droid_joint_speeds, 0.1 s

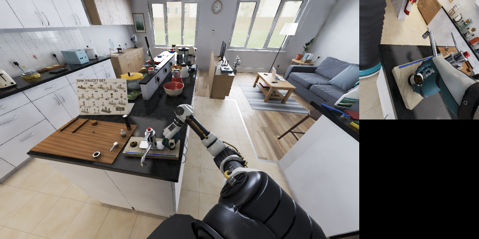R joints 21 41 97 79 -102 -63, 433 -339 59, 0 0 -100, 17 99 0, 30, tips 16 23 124, 23 68 125, 6 68 125, -10 43 56, -22 42 51. Torso joints 419. Base. Head -42 38. Camera 57 -62 624, 58 -52 -63, -67 -74 0

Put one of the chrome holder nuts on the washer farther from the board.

[-0.58, 0.37, 0.59, -0.17, 1.05, 1.27, 0.85, 0.000, 0.000, 0.000, 0.000, -0.010, 0.000, 0.000, 0.000, 0.000, 0.000, 0.000, 0.000, 0.000, 0.000, 0.000, 0.000, 0.000, 0.000, 0.00, 0.00, 0.00]
